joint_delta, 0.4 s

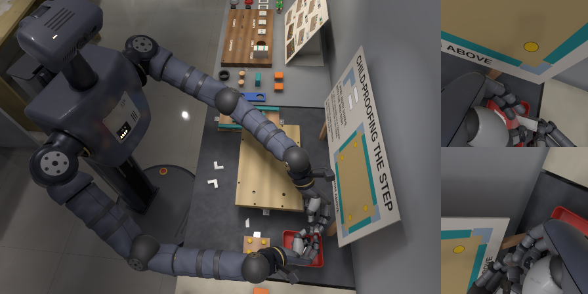R joints 51 17 -31 58 74 -50 86, 755 -73 189, 24 97 -4, 64 -19 -74, 0, tips 17 36 107, 18 58 108, 7 43 75, -10 40 66, -21 39 60. L joints 68 2 -53 46 49 -58 101, 757 -53 174, 17 -82 -54, -66 -50 56, 14, tips 15 -33 124, 24 -61 125, 6 -61 125, -11 -43 56, -22 -42 51. Torso joints 661. Base. Camera 646 -363 1035, -26 47 -85, 92 38 -7

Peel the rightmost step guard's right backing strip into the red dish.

R508488502470506505479500t500500500i500500500m500500500r500500500l500501499 L500500500501500500500486t502488497i498509497m500504498r501501500l500500500 B500500500
